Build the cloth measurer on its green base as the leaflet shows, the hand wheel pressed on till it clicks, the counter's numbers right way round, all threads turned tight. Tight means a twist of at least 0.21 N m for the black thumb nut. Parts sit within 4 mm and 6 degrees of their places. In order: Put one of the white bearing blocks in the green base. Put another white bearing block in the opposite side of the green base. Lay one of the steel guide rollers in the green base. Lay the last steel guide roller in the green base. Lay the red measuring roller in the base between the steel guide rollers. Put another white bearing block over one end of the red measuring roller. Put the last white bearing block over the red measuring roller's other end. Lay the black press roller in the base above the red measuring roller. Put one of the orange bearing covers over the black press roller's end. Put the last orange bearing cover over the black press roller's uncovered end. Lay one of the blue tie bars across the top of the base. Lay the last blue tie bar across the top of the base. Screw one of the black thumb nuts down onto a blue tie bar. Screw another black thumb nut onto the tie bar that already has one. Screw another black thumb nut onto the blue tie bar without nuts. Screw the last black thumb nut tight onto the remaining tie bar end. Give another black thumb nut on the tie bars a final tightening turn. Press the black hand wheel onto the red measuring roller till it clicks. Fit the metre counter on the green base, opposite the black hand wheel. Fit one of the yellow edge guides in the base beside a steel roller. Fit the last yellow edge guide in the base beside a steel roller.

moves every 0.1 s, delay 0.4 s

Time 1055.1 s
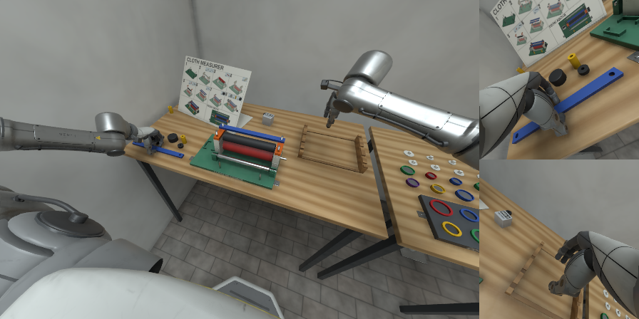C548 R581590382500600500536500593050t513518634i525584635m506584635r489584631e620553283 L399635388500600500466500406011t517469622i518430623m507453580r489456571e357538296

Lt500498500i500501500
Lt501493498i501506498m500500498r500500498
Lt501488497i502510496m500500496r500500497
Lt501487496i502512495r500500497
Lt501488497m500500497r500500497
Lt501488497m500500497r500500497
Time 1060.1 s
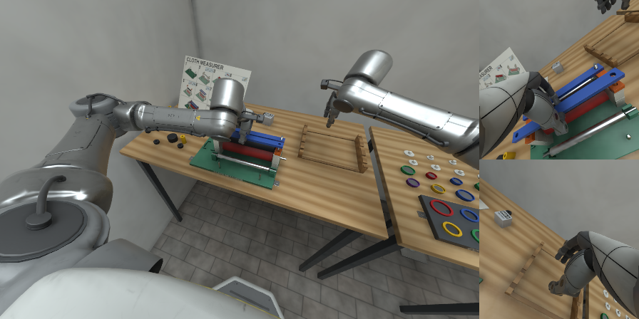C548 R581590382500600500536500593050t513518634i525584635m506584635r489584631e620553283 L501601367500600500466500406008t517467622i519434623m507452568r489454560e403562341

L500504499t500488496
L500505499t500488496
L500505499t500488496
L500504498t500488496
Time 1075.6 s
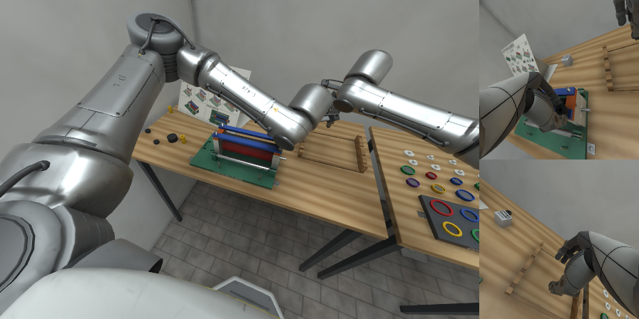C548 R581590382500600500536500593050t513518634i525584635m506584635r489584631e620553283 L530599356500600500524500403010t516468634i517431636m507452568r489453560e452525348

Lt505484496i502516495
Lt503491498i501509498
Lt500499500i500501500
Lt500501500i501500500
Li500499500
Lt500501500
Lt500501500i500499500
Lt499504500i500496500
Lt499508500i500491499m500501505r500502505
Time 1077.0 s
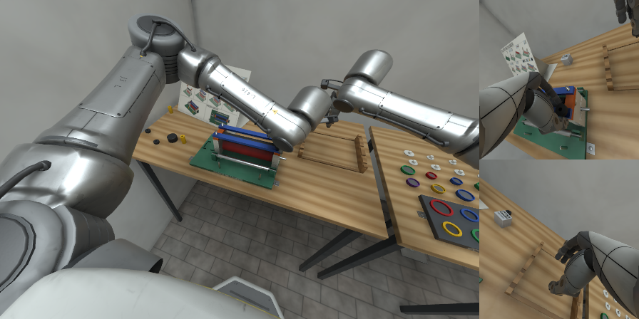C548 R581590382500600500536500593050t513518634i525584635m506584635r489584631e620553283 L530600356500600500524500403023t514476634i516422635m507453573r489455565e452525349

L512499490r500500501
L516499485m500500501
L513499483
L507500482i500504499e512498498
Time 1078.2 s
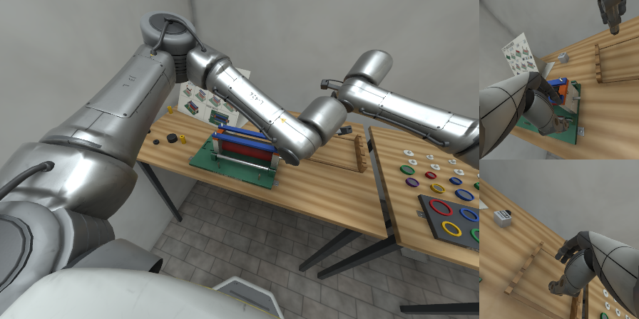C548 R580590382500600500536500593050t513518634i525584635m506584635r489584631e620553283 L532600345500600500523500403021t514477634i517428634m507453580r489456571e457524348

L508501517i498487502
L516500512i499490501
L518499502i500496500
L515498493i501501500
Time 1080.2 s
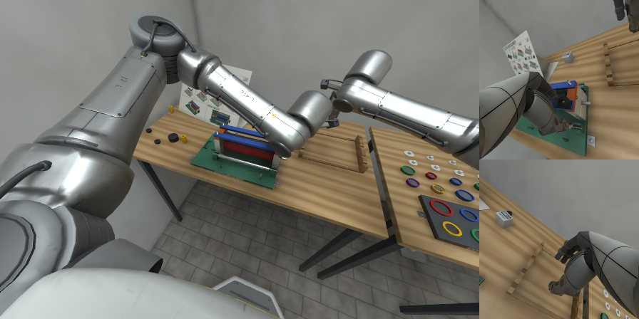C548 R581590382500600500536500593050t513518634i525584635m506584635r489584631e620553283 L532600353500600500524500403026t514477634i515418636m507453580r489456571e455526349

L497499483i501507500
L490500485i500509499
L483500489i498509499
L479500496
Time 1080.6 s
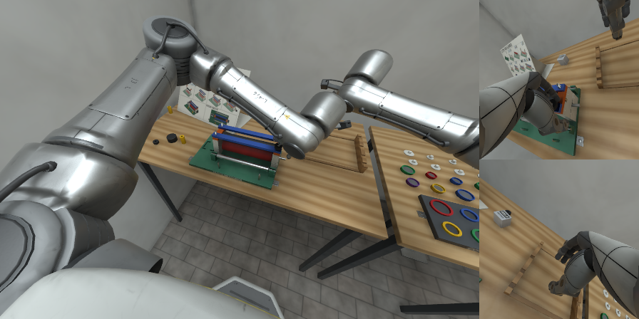C548 R580590382500600500536500593050t513518634i525584635m506584635r489584631e620553283 L536600349500600500524500403028t514477634i517414636m507453580r489456571e460525348

L480501505
L484501512i498495500
L491502516i498492501
L500501518i498489502
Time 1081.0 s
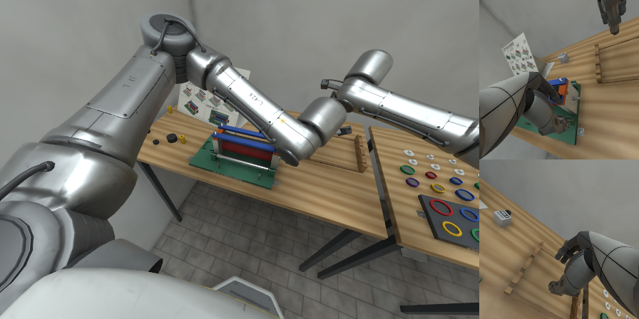C548 R580590382500600500536500593050t513518634i525584635m506584635r489584631e620553283 L532600345500600501523501403021t514477634i517428635m507453580r489456571e457524348

L508501517i498486502
L516500512i499488501
L519500502
L515499493i501501500e516499498
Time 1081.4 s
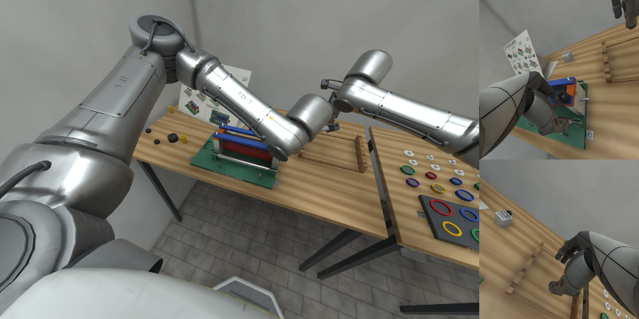C548 R581590382500600500536500593050t513518634i525584635m506584635r489584631e620553284 L528600351500600500524500403021t514477634i516428635m507453580r489456571e453525349

L510498487i501504500
L504498484i501505500
L497500483i501508499
L490500484i500509499
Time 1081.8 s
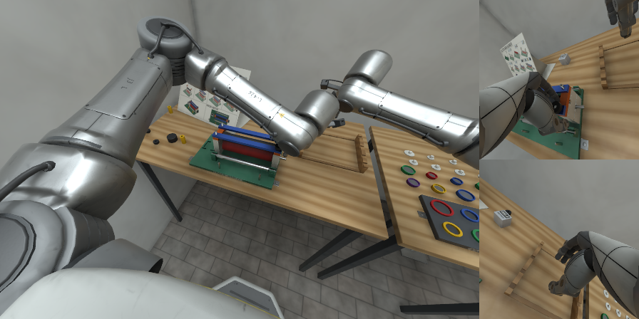C548 R580590382500600500536500593050t513518634i525584635m506584635r489584631e619553283 L535601352499600500524500403026t514477634i515416636m507453580r489456571e458526348

L483500488i498508499
L479500496i498503500
L480501505i498499500
L485501512i498496500
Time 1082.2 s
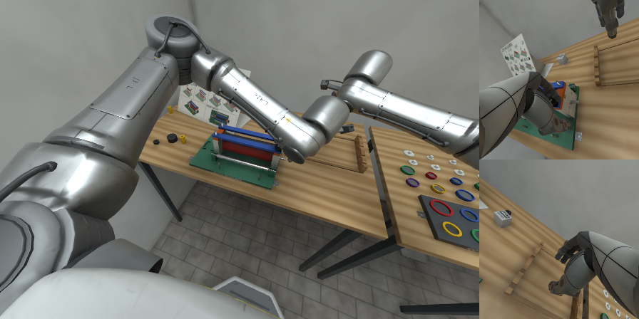C548 R580590382500600500536500593050t513518634i525584635m506584635r489584631e619553283 L535600346500600500523500403023t514477634i518422635m507453580r489456571e460525347

L492501517i498492501
L499501518i498489502
L508500517i498484503
L516500513i498484502
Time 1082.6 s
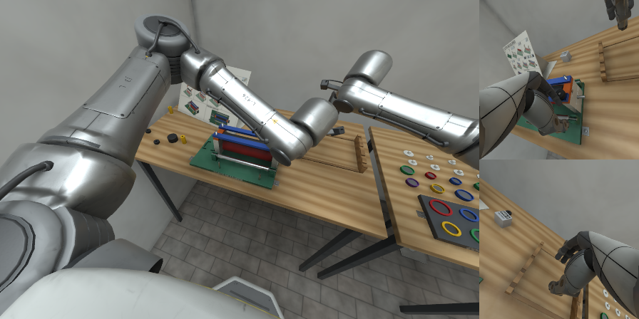C548 R581590382500600500536500593050t513518634i525584635m506584635r489584631e620553283 L529600347500600500524500403019t514477634i517431634m507453580r489456571e454525349

L520501504i500493500e516500498
L516499494i501499500
L510497486i501504500
L503498483i501506500
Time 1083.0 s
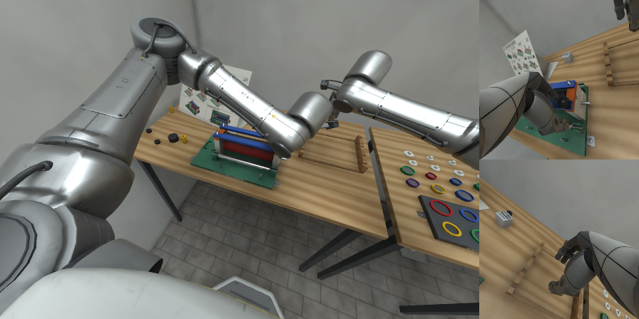C548 R581590382500600500536500593050t513518634i525584635m506584635r489584631e620553283 L532601353500600500524500403026t514477634i515417636m507453580r489456571e455526349

L497500483i501507499
L490500485i500509499
L483500489i498509499
L479500496
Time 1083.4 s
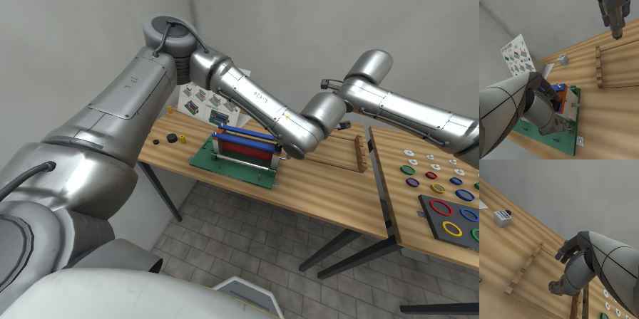C548 R580590382500600500536500593050t513518634i525584635m506584635r489584631e620553283 L536600349500600500524500403028t514477634i517414636m507453580r489456571e460525348

L480501504i498499500
L485501512i498496500
L492501517i498493501
L499501518i498489502
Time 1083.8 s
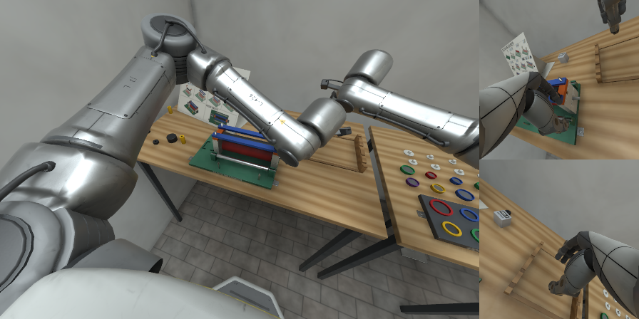C548 R580590382500600500536500593050t513518634i525584635m506584635r489584631e620553283 L532600345500600501523501403021t514477634i517428635m507453580r489456571e457525348

L508501517i498484503
L512500513i498485502
L509500506i500494500
Li501500500
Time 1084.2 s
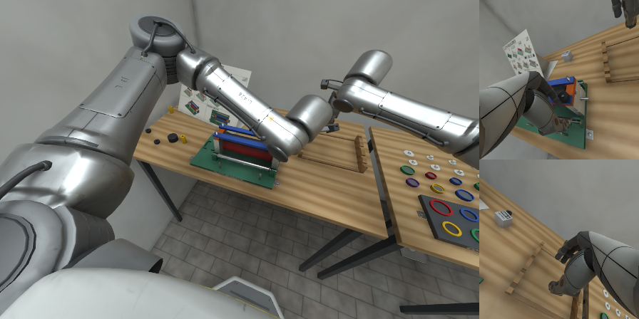C547 R581589382500600500536500593050t513518634i525584635m506584635r489584631e620553284 L528601350500600500524500403019t514477634i516431634m507453580r489456571e453526349

Li501504500
Li501505500
hold
L501500500i500503499
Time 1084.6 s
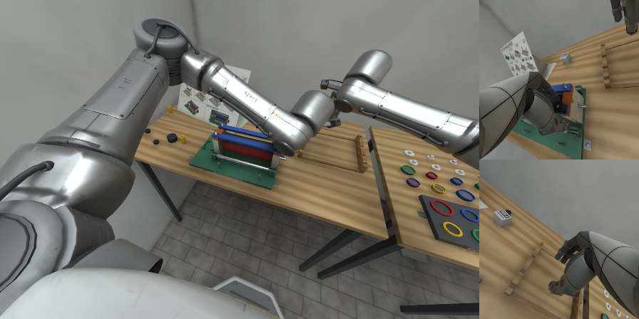C548 R580590382500600500536500593050t513518634i525584635m506584635r489584631e619553283 L531601353500600500524500403027t514477634i515416636m507453580r489456571e454526348

L507500498i500503499e508499499
L513500495i500503499
L513499490
L509499485i501505500
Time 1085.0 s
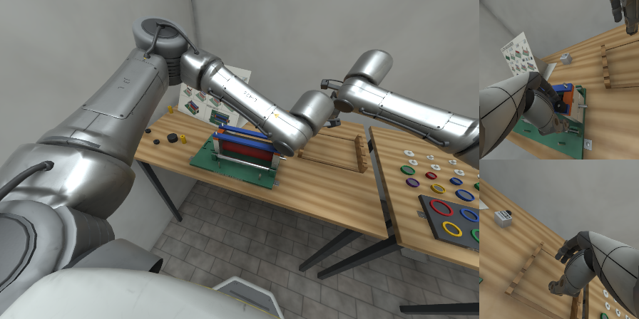C548 R581590382500600500536500593050t513518634i525584635m506584635r489584631e620553283 L531601354500600500524500403025t514477634i516420636m507453580r489456571e454526349

L502499482i501507500
L494499482i500508499
L487500485i500509499
L480500491i499508499
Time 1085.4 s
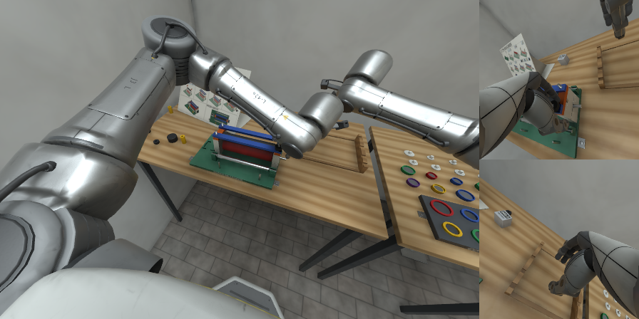C548 R580590382500600500536500593050t513518634i525584635m506584635r489584631e620553283 L536601350500600500524500403026t514477634i516417636m507453580r489456571e460526348

L478500500i498502500
L482501508i498498500
L489502514i497494501
L496501518i498490501
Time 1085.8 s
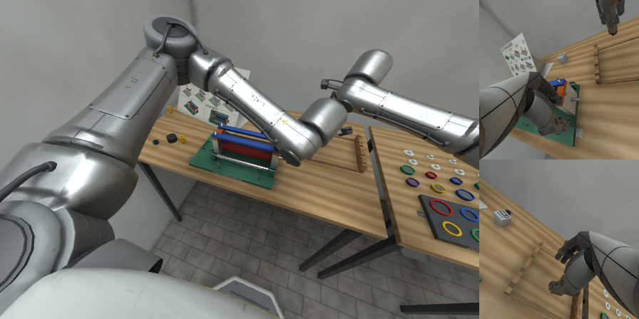C548 R580590382500600500536500593050t513518634i525584635m506584635r489584631e619553283 L532601345500600501523501403021t514477634i518428635m507453580r489456571e457525348

L504501518i497483503e500500500
L510500517i496475505
L511502515i495468506
Li495461506
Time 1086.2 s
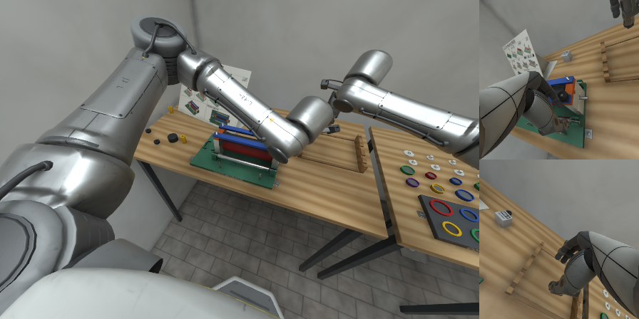C547 R581590382500600500536500593050t513518634i525584635m506584635r489584631e620553284 L528601350500600500524500403014t514477634i518441631m507453580r489456571e453526350

Li494453507
Li494447507
Li494442506
Li494441504
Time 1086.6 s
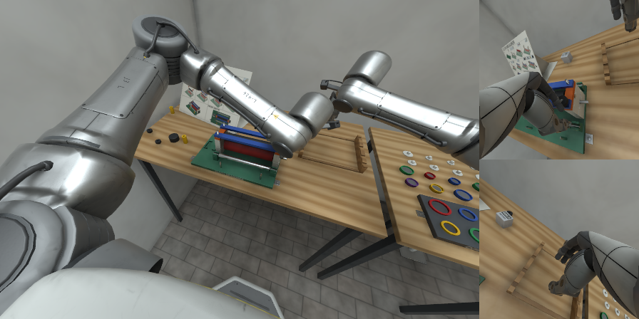C547 R581590383500600500536500593050t513518634i525584635m506584635r489584631e620554285 L532600353500600500523500403010t514477634i520449627m507453580r489456571e455526351

hold
Li494443503
hold
hold
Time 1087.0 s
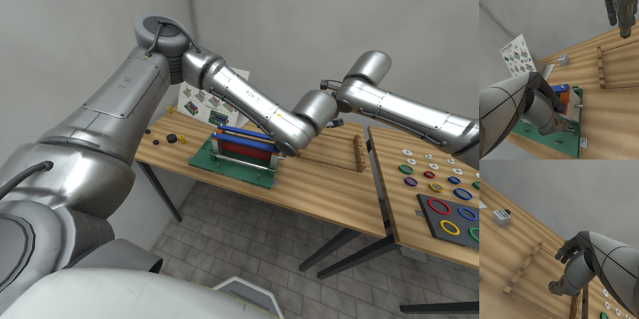C547 R580590383500600500536500593050t513518634i525584635m506584635r489584631e618553285 L533600353500600500523500403012t514477634i520446630m507453580r489456571e454525350

Li493443503
hold
Li492444502
L487505511
L486505516t501496500i493463506
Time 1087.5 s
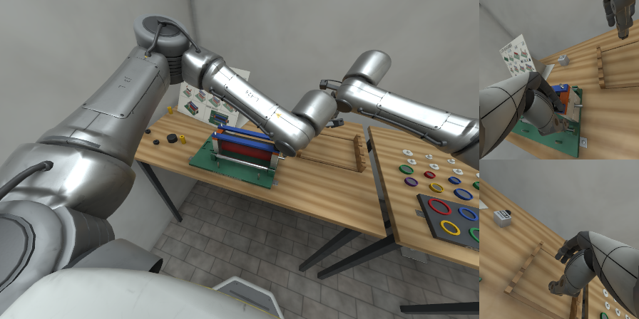C547 R580590383500600500536500593050t513518634i525584635m506584635r489584631e618553285 L533600353501600500522500403012t514477634i520445631m507453580r489456571e454525350

L486504515t501492500i496482507
Lt501492500i496485508
Lt501493500i497484508
Lt501494500i497483509
Lt501493500i496482510
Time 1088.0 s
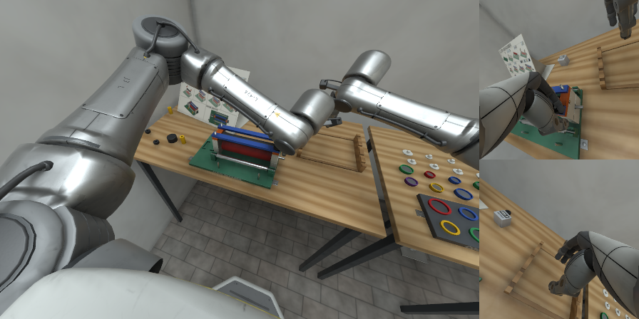C547 R580590383500600500536500593050t513518634i525584635m506584635r489584631e618553285 L532600355501600500523500403004t515473634i520453627m507453580r489456571e452526350

hold
Li496483509
Lt502492499i497484509
Lt502491499
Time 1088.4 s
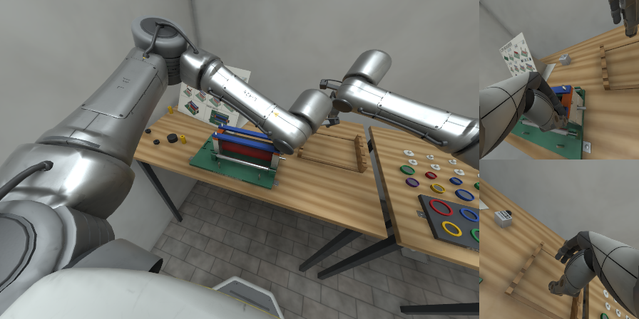C547 R580590382500600500536500593050t513518634i525584635m506584635r489584631e619553284 L531601355500600500523500403000t515470635i521461626m507453580r489456571e453526349

Lt502488498
Lt502487499i497482508
L494501504500500500500t502486499
L494501504500510500500t502486498i497481507
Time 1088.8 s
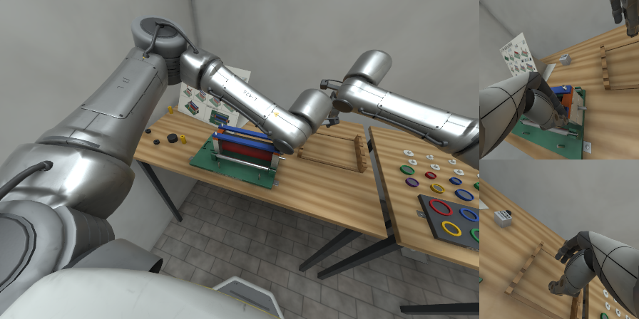C547 R580590382500600500536500593050t513518634i525584635m506584635r489584631e619553284 L531601356500600500524500403000t515471636i521463628m507453580r489456571e453526349

L494501505500522500500t502488498
L493501505500529500500t502489498i498482506
L493500505501530500500t502489498i498481506e469501500
L494500506501530500500t502489498i498481506e469500499
L496500506501530500500t502489498i498480506
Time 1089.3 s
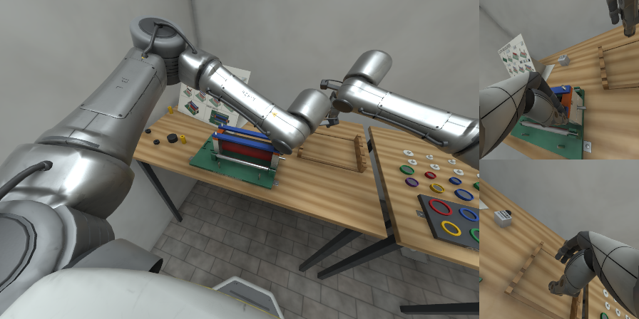C547 R580590382500600500536500593050t513518634i525584635m506584635r489584631e619553284 L531601355500600500512499401000t515470637i521462629m507453580r489456571e448526350

L496500506500520500500t502490498
L496500507500508499500
Lt502487497i499484506m500500497r500500498
Li499484507r500500497
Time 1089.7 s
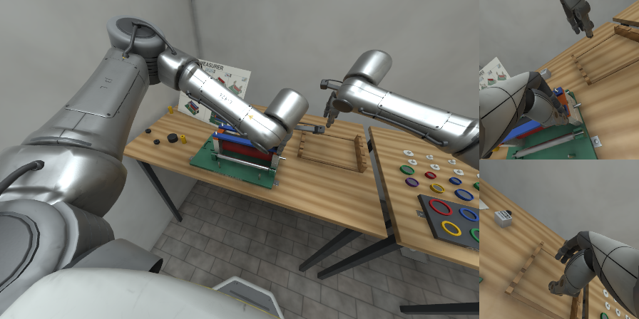C547 R581590382500600500536500593050t513518634i525584635m506584635r489584631e620553284 L531601355500600500468500405000t515471637i521463628m507453580r489456571e437527350

L498500507t502488498i500486506m500500497r500500497
L499495504t501493499i499481508m500500499r500500499
L499489501500500500500t500503500i498468510m500500502r500500502
L500484501t498513499i497459508m500500503r500500503
